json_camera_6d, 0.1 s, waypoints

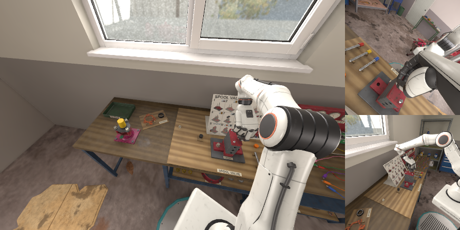R 414 116 697, 1 69 73, 2 73 -69, 0, tips 30 63 172, 33 80 176, 8 84 175, -14 58 83, -30 58 75. Base. Camera 807, 0 -69 -73
{"arm": {"position": [0.414, 0.116, 0.697], "rotation": [1.000, -0.026, 0.008, 0.025, 0.727, -0.686], "gripper": 0.000, "thumb": [0.030, 0.063, 0.172], "index": [0.033, 0.080, 0.176], "middle": [0.008, 0.084, 0.175], "ring": [-0.014, 0.058, 0.083], "little": [-0.030, 0.058, 0.075]}, "base": [0.000, 0.000, 0.000]}

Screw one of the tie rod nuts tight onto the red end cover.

{"arm": {"position": [0.413, 0.119, 0.698], "rotation": [0.997, -0.066, 0.046, 0.079, 0.723, -0.686], "gripper": 0.003, "thumb": [0.023, 0.060, 0.172], "index": [0.032, 0.082, 0.176], "middle": [0.009, 0.085, 0.176], "ring": [-0.014, 0.059, 0.081], "little": [-0.030, 0.059, 0.073]}, "base": [0.000, -0.001, 0.000]}
